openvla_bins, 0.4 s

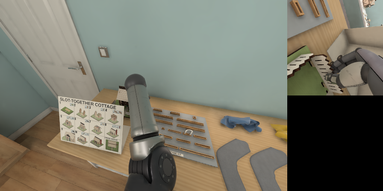R -87 139 742, -30 67 68, -24 64 -73, 0, tips 13 33 105, 20 46 105, 7 45 105, -9 36 47. Base. Head -75 40. Camera 640, 0 -76 -64

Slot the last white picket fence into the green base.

128 131 131 128 128 128 0 128 128 128 128 128 128 128 128 128 128 128 128 128 128 128 128 128
